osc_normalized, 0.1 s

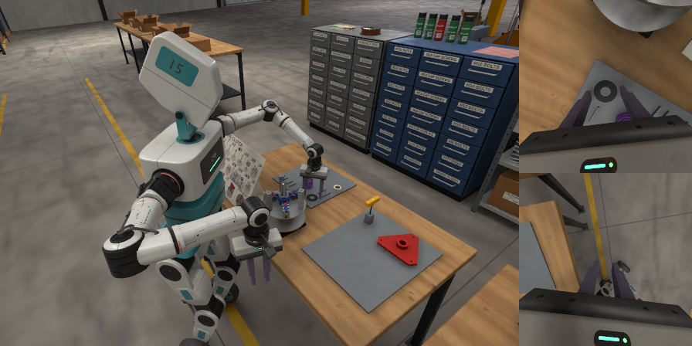R 399 -328 1028, 0 0 -100, -86 -50 0, 30. L 483 378 810, 0 0 -100, -100 7 0, 69. Base. Camera 579 -878 1789, -24 80 -56, 97 25 -5

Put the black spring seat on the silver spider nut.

[0.000, 0.000, 0.000, 0.000, 0.000, 0.000, 0.53, 0.001, 0.000, -0.013, -0.001, 0.004, 0.001, 0.28, 0.000, 0.000, 0.000]
